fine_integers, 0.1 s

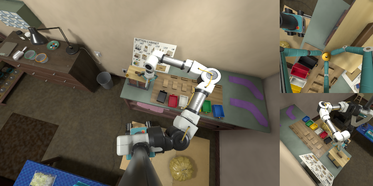R 520 -123 160, 0 0 -100, 93 -37 0, 32, tips 0 -23 167, 20 11 167, -19 11 167. Base. Camera 97 -11 1031, 35 -3 -94, -9 -100 0
51957,-12307,15965,-25976,-17626,-8,3237,0,-2268,16722,1969,1104,16709,-1940,1138,16744,0,0,0

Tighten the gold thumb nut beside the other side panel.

52020,-12316,16003,-25974,-17688,-95,3255,0,-2240,16710,1985,1106,16720,-1955,1139,16755,1,-5,3
